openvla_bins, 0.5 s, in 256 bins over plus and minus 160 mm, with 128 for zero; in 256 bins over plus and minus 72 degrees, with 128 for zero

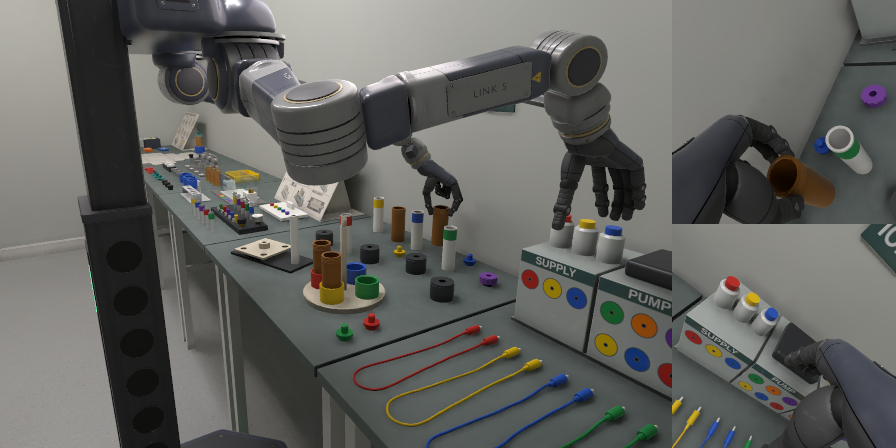R 358 -12 663, 1 96 29, 86 -15 48, 96, tips 15 -12 123, 21 106 124, 4 106 125, -13 107 122, -28 104 102. L 281 -37 1237, 1 96 28, -99 -2 12, 34, tips 15 -23 124, 24 -72 126, 6 -72 125, -10 -41 58, -21 -41 53. Base. Camera 1245, -1 -96 -29

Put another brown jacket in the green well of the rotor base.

128 128 128 128 128 128 255 128 128 128 128 128 128 128 128 128 128 128 128 128 128 128 73 126 61 128 123 126 49 128 128 128 128 128 128 128 128 128 127 127 128 128 127 127 128 128 128
